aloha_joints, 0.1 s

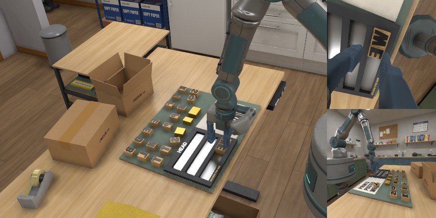R joints 12 40 127 0 13 -85, 442 -87 62, 1 0 -100, -95 30 -1, 40. Torso joints 253. Base. Camera 362 856 982, 23 -75 -62, -97 -21 -10
[0.210, 0.695, 2.209, 0.008, 0.227, -1.486, 0.44, 0.253, 0.000, 0.000, 0.000]

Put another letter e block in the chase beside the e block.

[0.228, 0.723, 2.093, 0.006, 0.318, -1.501, 0.44, 0.253, 0.000, 0.000, 0.000]
